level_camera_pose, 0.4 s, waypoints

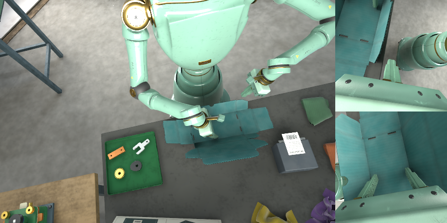R 79 924 315, 42 90 6, 15 0 -99, 75. L 233 906 465, -45 89 -7, -14 0 99, 0. Base. Camera 941, -13 91 40, 99 14 0
R520731329542590506515500401075 L558727366455589493486500599000 B500500500

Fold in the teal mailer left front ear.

R519734329541591507515501401070 L558727365455589493486500599000
